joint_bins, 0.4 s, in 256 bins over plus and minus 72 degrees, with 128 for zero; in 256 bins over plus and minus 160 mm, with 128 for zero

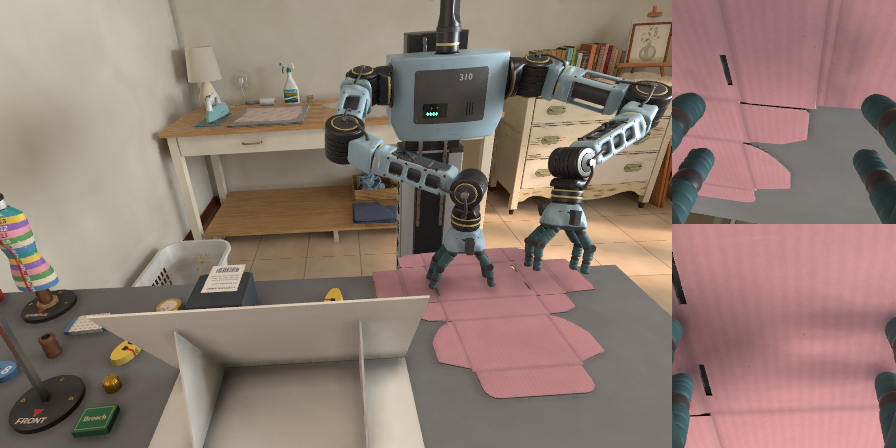R joints 75 19 -95 79 76 -77 -26, 498 -47 782, 2 0 -100, 1 100 0, 112, tips 19 -64 132, 19 64 132, -19 65 131, -19 -66 131. L joints 76 49 -95 107 60 -62 -23, 518 153 820, 36 -13 -93, 0 99 -14, 86, tips 19 51 131, 19 -51 131, -19 -52 131, -19 52 131. Torso joints 657. Base. Camera 1236 -294 1332, -88 -3 -47, -1 100 -6

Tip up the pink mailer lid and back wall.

129 132 119 165 96 128 165 255 128 127 128 128 130 128 128 129 128 128 127 127 121 133 140 105 160 154 103 129 128 126 128 128 131 128 128 131 128 128 125 128 128 128 128 128
